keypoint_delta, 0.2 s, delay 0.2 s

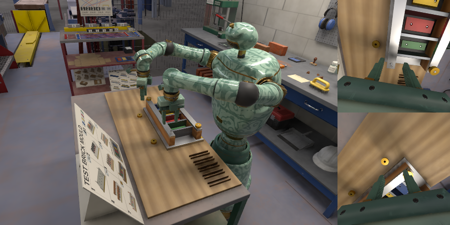R -110 568 1040, 0 100 1, 13 -1 99, 47. L 35 561 804, 2 100 0, 95 -1 31, 47. Base. Camera 1564, 3 54 84, 100 -5 0

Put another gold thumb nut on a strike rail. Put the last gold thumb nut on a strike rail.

R489517487540499505460500491 L444529487475501532520499467 B500500500
